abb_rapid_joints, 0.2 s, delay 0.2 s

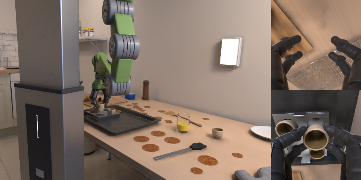R joints -52 -29 38 105 115 153 10, 249 21 87, 0 0 -100, -93 37 0, 30, tips 18 -23 146, 18 23 146, -18 23 146, -18 -23 146. L joints 31 -9 50 72 62 -150 -24, 431 404 119, 0 0 -100, -57 82 0, 56, tips 18 36 146, 18 -36 147, -18 -36 147, -18 36 147. Torso joints 725. Base. Camera -678 -685 372, 87 45 -17, 47 -88 3
T_ROB_R: MoveAbsJ [-52.5,-28.8,38.4,105.1,115.3,153.4,9.6], vmax, fine, tool0;
T_ROB_R: g_MoveTo 29.8;
T_ROB_R: Set_thumb [18.4,-22.9,146.1];
T_ROB_R: Set_index [18.4,22.9,145.9];
T_ROB_R: Set_middle [-18.4,22.6,145.8];
T_ROB_R: Set_ring [-18.4,-22.7,146.0];
T_ROB_L: MoveAbsJ [30.5,-8.9,50.3,72.1,62.1,-150.2,-23.9], vmax, fine, tool0;
T_ROB_L: g_MoveTo 55.7;
T_ROB_L: Set_thumb [18.4,35.9,146.4];
T_ROB_L: Set_index [18.4,-35.8,147.0];
T_ROB_L: Set_middle [-18.4,-36.0,146.8];
T_ROB_L: Set_ring [-18.4,35.6,146.9];
Set_torso [724.7];
Set_base [0.0,0.0,0.0];

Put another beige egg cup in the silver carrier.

T_ROB_R: MoveAbsJ [-52.1,-27.7,35.4,106.1,117.6,150.9,11.4], vmax, fine, tool0;
T_ROB_R: g_MoveTo 14.9;
T_ROB_R: Set_thumb [18.3,-19.0,144.9];
T_ROB_R: Set_index [18.4,17.0,144.0];
T_ROB_R: Set_middle [-18.4,16.6,143.8];
T_ROB_R: Set_ring [-18.4,-16.3,143.8];
T_ROB_L: g_MoveTo 56.1;
T_ROB_L: Set_index [18.4,-36.2,147.0];
T_ROB_L: Set_middle [-18.4,-36.3,146.8];
T_ROB_L: Set_ring [-18.4,36.0,146.9];
Set_base [0.0,-0.2,0.0];
